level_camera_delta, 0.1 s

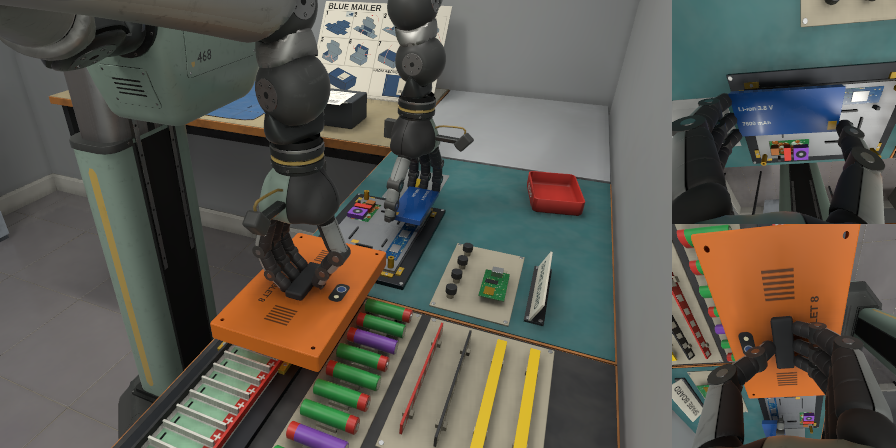R -43 372 521, 1 100 0, -91 1 41, 18, tips 0 -19 145, 23 17 146, 0 18 146, -23 18 146. L 124 407 796, -1 100 0, -54 -1 -84, 116, tips 0 72 145, 23 -65 147, 0 -62 147, -23 -58 146. Base. Camera 467, -1 50 86, 100 1 0

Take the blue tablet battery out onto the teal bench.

R500500500500500500485t500519492i500487495m500488496r500488496 L551500519500500499485t500482504i500509502m500508501r500511501 B500500500
